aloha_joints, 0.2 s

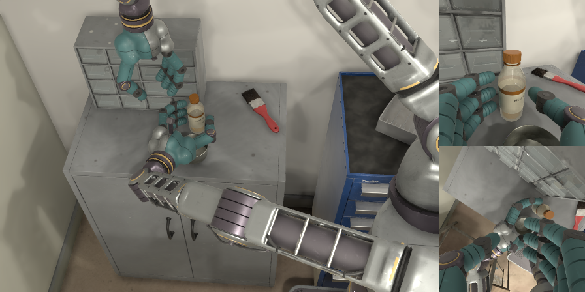R joints 1 39 -21 72 -8 65 128, 769 -454 295, -1 -1 -100, -79 -61 1, 50, tips 0 -40 232, 37 38 234, 0 38 234, -37 38 234. L joints -18 103 6 37 63 63 -37, 678 -538 70, -26 -94 -21, -97 26 1, 70, tips 0 51 232, 37 -48 234, 0 -48 234, -37 -48 234. Torso joints 224. Camera 414 536 1317, 11 -61 -79, -99 -11 -5
[-0.310, 1.793, 0.109, 0.638, 1.097, 1.102, -0.642, 0.35, 0.000, 0.051, 0.232, 0.037, -0.048, 0.234, 0.000, -0.048, 0.234, -0.037, -0.048, 0.234, 0.026, 0.683, -0.361, 1.260, -0.133, 1.131, 2.235, 0.25, 0.000, -0.040, 0.232, 0.037, 0.038, 0.234, 0.000, 0.038, 0.234, -0.037, 0.038, 0.234, 0.224]

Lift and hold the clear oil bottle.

[-0.311, 1.791, 0.113, 0.645, 1.100, 1.094, -0.648, 0.30, 0.000, 0.046, 0.232, 0.037, -0.043, 0.234, 0.000, -0.043, 0.234, -0.037, -0.043, 0.234, 0.025, 0.683, -0.364, 1.264, -0.129, 1.120, 2.249, 0.25, 0.000, -0.040, 0.231, 0.037, 0.038, 0.234, 0.000, 0.038, 0.234, -0.037, 0.038, 0.234, 0.224]
